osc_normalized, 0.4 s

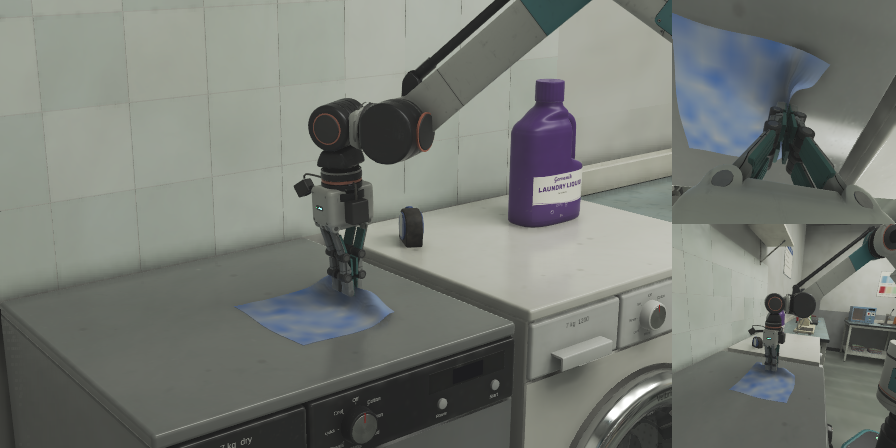R 710 -277 38, -3 -3 -100, -72 -69 5, 2. Camera 479 1189 552, 16 -95 -27, -99 -16 -1

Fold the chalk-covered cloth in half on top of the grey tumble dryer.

[0.201, 0.203, 0.118, -0.163, 0.165, 0.025, 0.91]
